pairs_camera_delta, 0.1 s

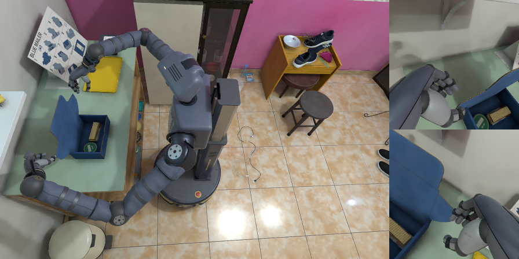R -570 -201 1154, -8 68 72, -96 13 -24, 30, tips 15 26 124, 21 69 125, 4 72 125, -12 71 121, -27 73 110. L -617 115 958, 15 -28 95, 99 7 -14, 31, tips 15 -24 124, 21 -70 125, 4 -70 125, -12 -71 122, -27 -72 109. Base. Camera 1184, 8 -47 -88

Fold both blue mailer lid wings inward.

R: position x=-15 y=-6 z=-3 rotation rx=-7.4 ry=+4.7 rz=-2.1 grip=+2 thumb thumb_x=+0 thumb_y=-3 thumb_z=+0 index index_x=+0 index_y=+0 index_z=+0 middle middle_x=+0 middle_y=-1 middle_z=+0 ring ring_x=+0 ring_y=+0 ring_z=+0 little little_x=+0 little_y=+0 little_z=+0 | L: position x=+0 y=+0 z=+0 thumb thumb_x=+0 thumb_y=+0 thumb_z=+0 index index_x=+0 index_y=-1 index_z=+0 middle middle_x=+0 middle_y=+0 middle_z=+0 ring ring_x=+0 ring_y=+0 ring_z=+0 little little_x=+0 little_y=+0 little_z=+0 | base forward=+0 left=+0 turn_left=+0.0
